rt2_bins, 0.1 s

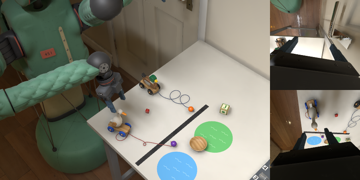R 633 67 989, 23 13 -97, -49 87 0, 62. L 280 591 1086, 0 0 -100, 0 100 0, 110. Camera 1533 -300 2150, -59 30 -75, 52 85 -8

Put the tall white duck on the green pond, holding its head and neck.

0 128 128 127 128 128 130 110 128 128 128 128 128 128 0
